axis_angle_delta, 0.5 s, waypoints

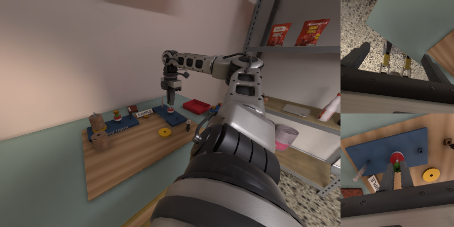R 313 -578 103, 0 0 -100, -88 48 0, 14. L 429 91 287, 0 0 -100, 0 -100 0, 110. Base. Head -65 30. Camera 79 -82 347, 37 -78 -50, -90 -43 0

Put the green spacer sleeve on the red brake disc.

right position: 0.0 0.0 -2.4; gripper: 0.7
base: 0.0 0.0 0.0
